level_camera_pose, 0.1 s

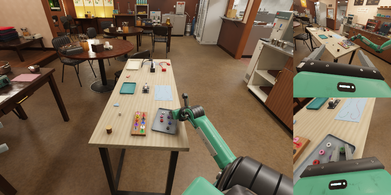R 158 577 707, -34 57 74, 91 0 41, 19. L -441 344 307, 72 7 69, 70 1 -72, 110. Camera 597, 0 55 83, 100 0 0
R540644427466557574591500541019 L390586327572507569570501428110

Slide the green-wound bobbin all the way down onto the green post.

R539641426466557574591500542000
